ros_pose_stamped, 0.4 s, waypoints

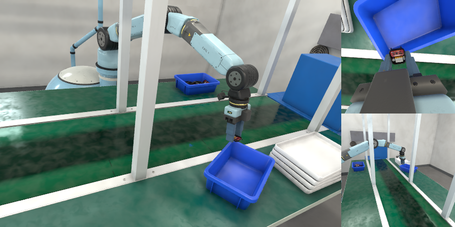R 949 -496 127, 15 -9 -99, -52 -86 0, 38. Camera 871 -1272 591, -19 85 -49, 95 29 14
pose: {position: {x: 0.9486, y: -0.4962, z: 0.1273}, orientation: {x: 0.960, y: -0.267, z: 0.084, w: 0.021}}
gripper: {position: 0.0375}

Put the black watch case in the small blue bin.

pose: {position: {x: 0.9765, y: -0.5167, z: 0.1141}, orientation: {x: 0.960, y: -0.267, z: 0.087, w: 0.022}}
gripper: {position: 0.0327}
